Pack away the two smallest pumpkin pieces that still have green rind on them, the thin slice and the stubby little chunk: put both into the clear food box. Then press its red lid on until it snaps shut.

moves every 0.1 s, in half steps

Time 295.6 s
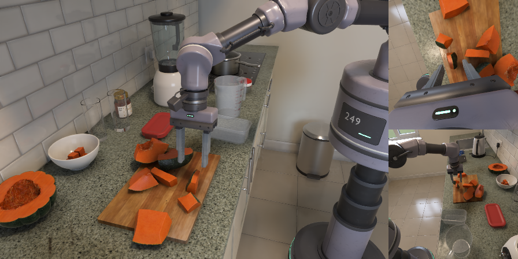C530 R494614404495599486406500534054e571526436

hold
hold
R500500500500500500494
hold
hold
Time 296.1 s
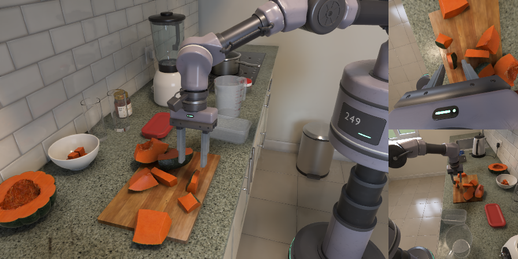C530 R494614404495599486406500534048e571526436

hold
hold
R497504500498498501500
R495512496496496501500
R495528494494494502500
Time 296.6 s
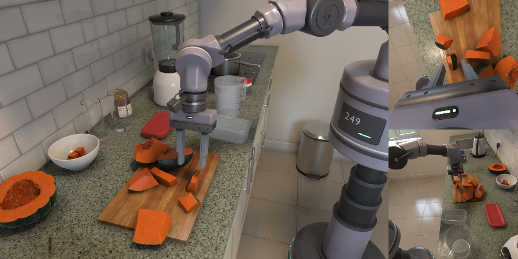C530 R493616403495598483405500532048e570527437

R494546492492494503500
R495554494494496502500
R496556498497498502494
R499548498
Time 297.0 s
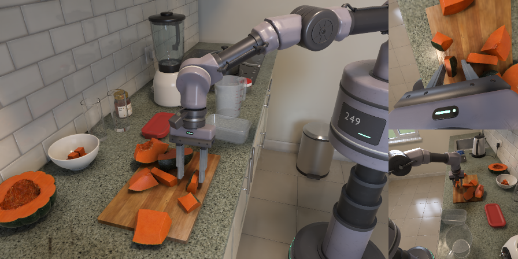C530 R492627402494598480404500530048e570536437

R499530498500500500500
R499516498
R500508500500500500494
hold
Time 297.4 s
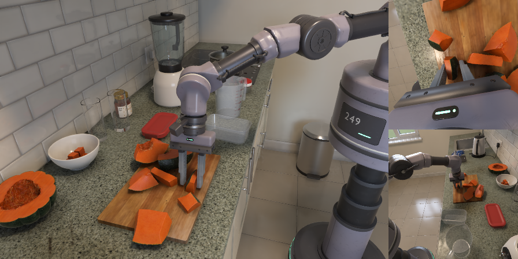C530 R492630402494598480404500530036e570541437

R500500500500500500494
hold
R500500500500500500494
hold
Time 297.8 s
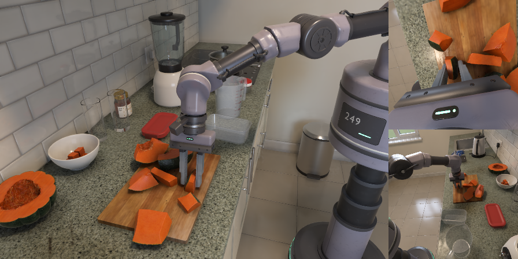C530 R492630402494598480404500530030e570541437

hold
R500502500
R500492500500500500494
R500476500
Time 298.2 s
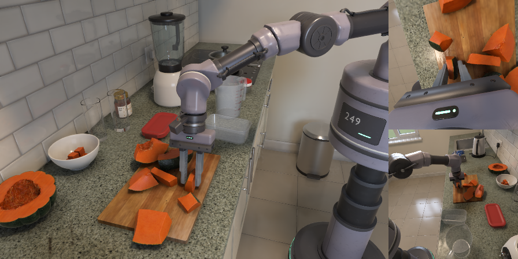C530 R492629402494598480404500530028e570540437

R503450500
R505428506
R515426524500502500494
R526438546502504499500
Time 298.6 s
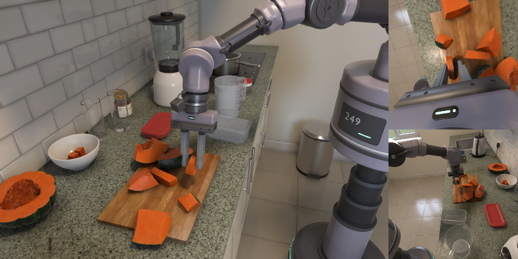C530 R494615406492598480405499531028e571523438

R540464568500504497500
R550488582500506497500
R553498590502506499500
R556500593502506499500
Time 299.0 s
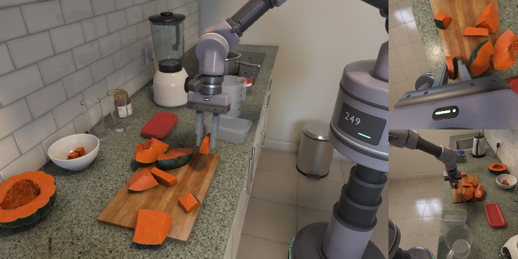C530 R504612423491598480406499535028e575503447

R555502596500506497500
R555502596502506496500
R555502596503506498500
R555502596502506499500
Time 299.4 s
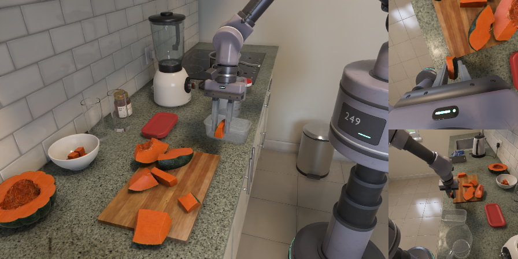C530 R517612444491598481408499539028e580491458

R555502596500508497500
R554504594500508497500
R551508587502506499500
R543512575502504499500
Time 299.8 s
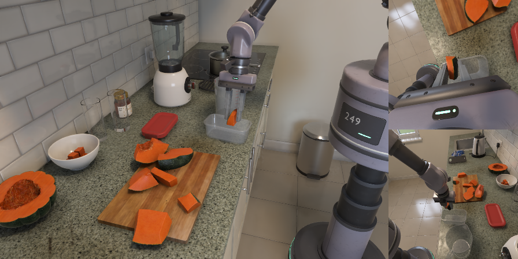C530 R528613463490598481410500544028e585485469

R529512553502504499500
R518512531
R508508514
R505504506
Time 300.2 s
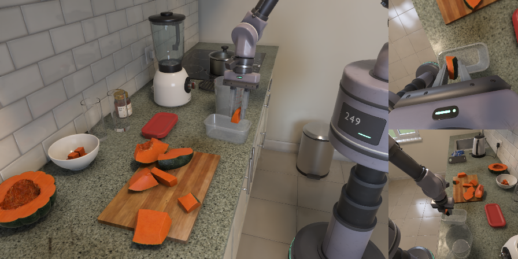C530 R531615469490598481411500545028e586485473

hold
hold
hold
R497508500
R498520501
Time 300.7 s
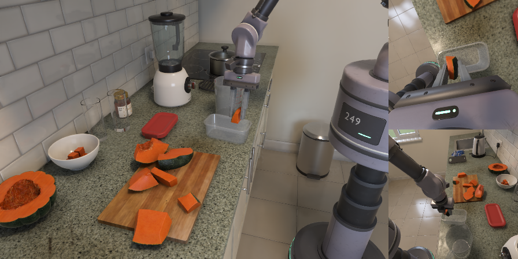C530 R531616469490598481411500545028e585485473

R498538501
R498552501
R498556501
R498554501
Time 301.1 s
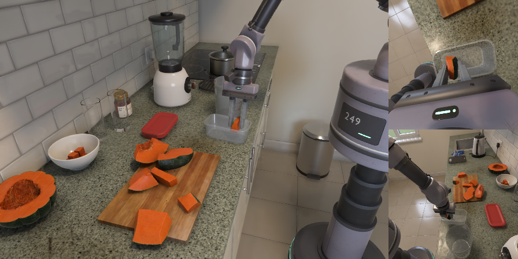C530 R531626470491598481411500545028e580493475

R500540500
R500522500500500500513
R500510500
R500504500
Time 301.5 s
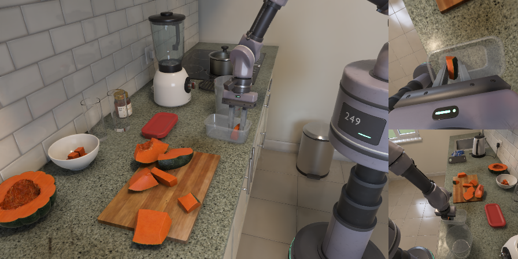C530 R531632470491598481411500545029e578497475

R500504500
hold
hold
hold
hold
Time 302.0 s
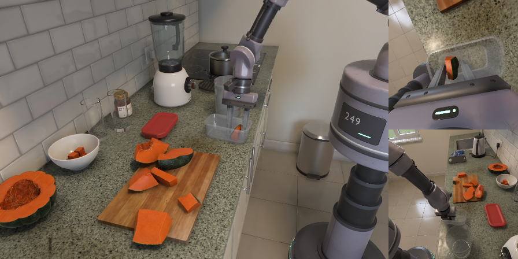C530 R531632470491598481411500545041e578497475

R500488500
R500472500
R500448500
R499430498500502500500
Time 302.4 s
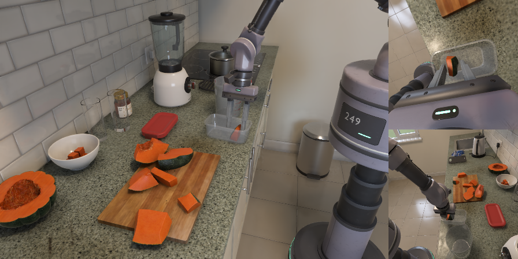C530 R531624470490598481411500545041e580493474

R497426492500506500500
R492432479500514497500
R481454457498530494500
R471480437497544492524
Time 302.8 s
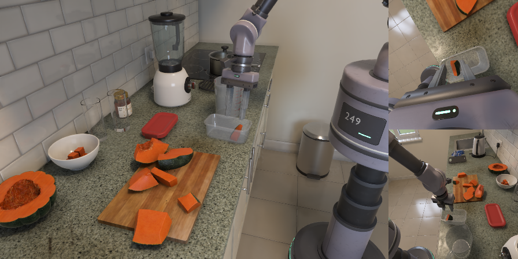C530 R528612463490598483420502560041e586484470

R462496421494556492500
R458500409494562492500
R458502405494566492500
R456502403494568492500
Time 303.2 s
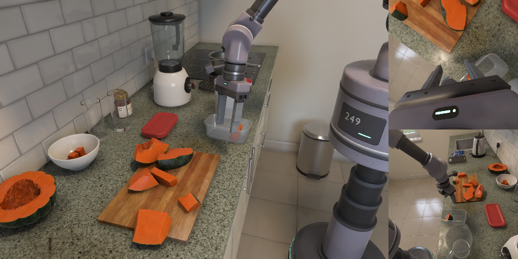C530 R519612444488598485457509590065e583487459

R456504403492568493500
R455502404492568496500
R456502403492568496500
R455504401492568496500
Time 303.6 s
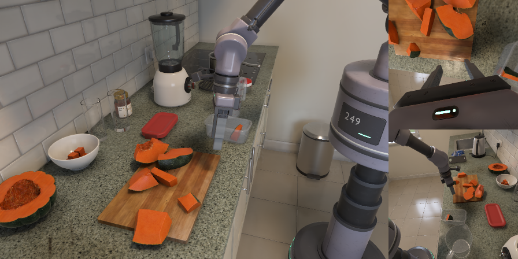C530 R509612423486598487508514599065e580494446

R455504401491568494500
R455504404489568495500
R455504404490568497500
R458502405490566497500
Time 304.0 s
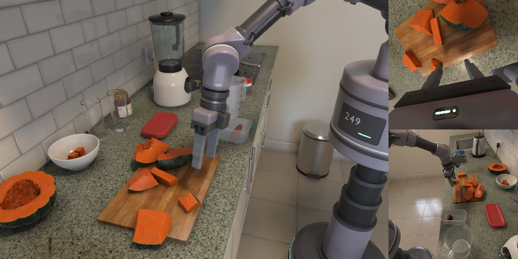C530 R500613402484598490556518581065e577506434

R459504411490560497500
R462504424492552499500
R472504448493538500500
R484502467494522502500
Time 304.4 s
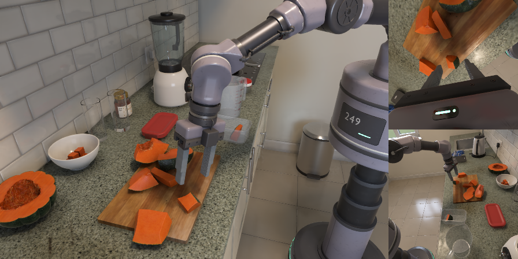C530 R493613388483598491580520556065e575524426

R491500484497510502500
R495500494498504501500
R498502497
hold
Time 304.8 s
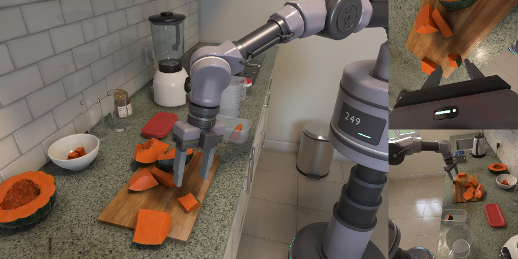C530 R492613386482598490582521553065e575527425

hold
hold
R498506497498498501500
R497516492497496502500
R496532491495496504500
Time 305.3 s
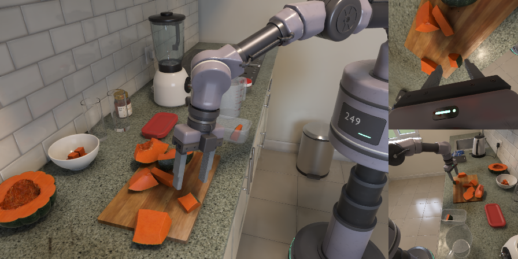C530 R492616385481597488581522555065e575527425

R496544491495496504500
R495550494
R498550497498498501494
R499538498
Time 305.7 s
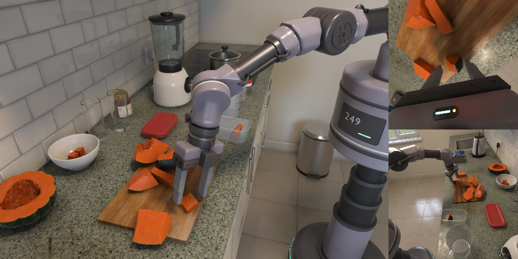C530 R491626384480597486579524556065e574535425

R498522501
R500510500
R500506500
R500502500500500500494
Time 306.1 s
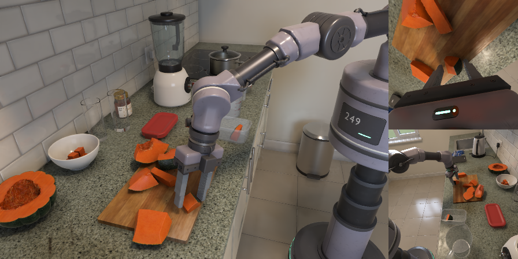C530 R491629384480597486579525556053e574538425

hold
R500498500500500500494
hold
R500500500500500500494
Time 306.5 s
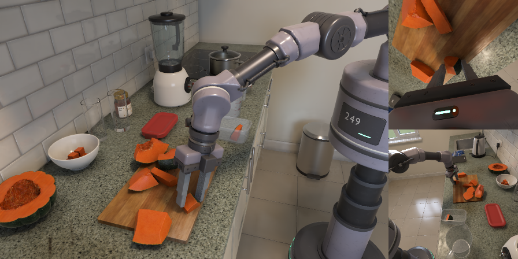C530 R491628384480597486579525556043e574538425

hold
R500502500500500500494
hold
R500506500500500497494
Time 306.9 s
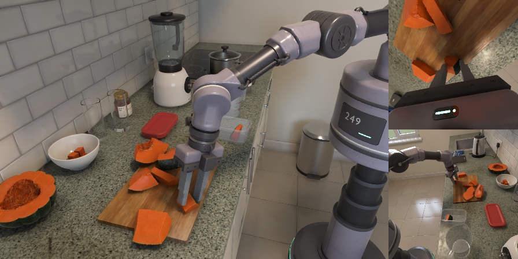C530 R491627384479597486579525556036e574537425

R500496500
R501486502500500500494
R501460502500502500500
R502438506500504500494
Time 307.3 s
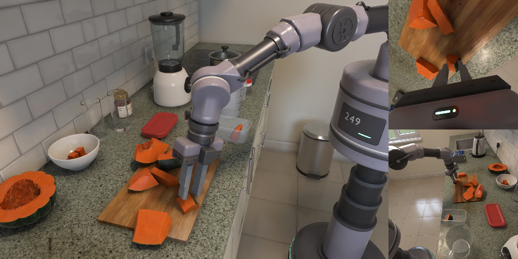C530 R491621384480597486580524555023e574533425

R505448514502504499500
R504476512502502499494
hold
R500502500500502500494
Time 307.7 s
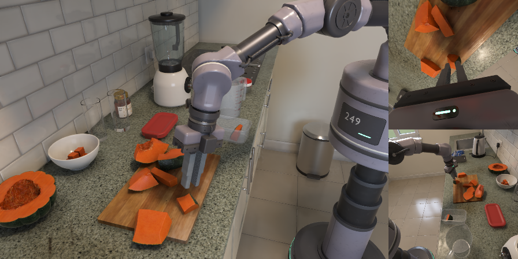C530 R492617386480597487581524554011e575526426

hold
R500498500500500500497
hold
R500502500500500500497
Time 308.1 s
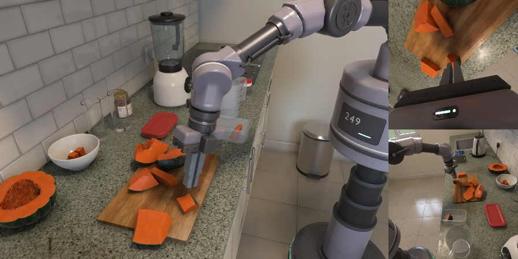C530 R492616386480597487581524554000e575525426

R500500500
hold
hold
R499500498501492502540
